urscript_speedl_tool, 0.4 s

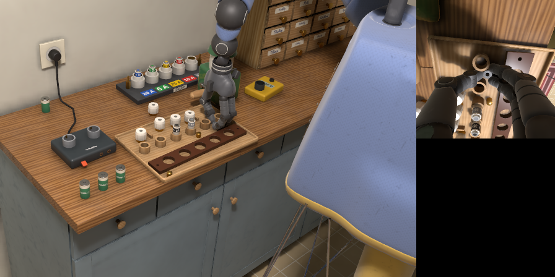R 111 929 1437, 0 100 0, 68 0 -74, 9, tips 0 -16 176, 15 15 178, -15 17 178. Camera 1817, 5 57 82, 100 -9 0

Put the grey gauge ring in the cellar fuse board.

speedl(in_tool([0.001, -0.001, -0.011, 0.00, 0.00, 0.00]), a=5)
rq_move(244)
set_thumb([0.000, 0.000, 0.000])
set_index([0.000, 0.000, 0.000])
set_middle([0.000, 0.000, 0.000])
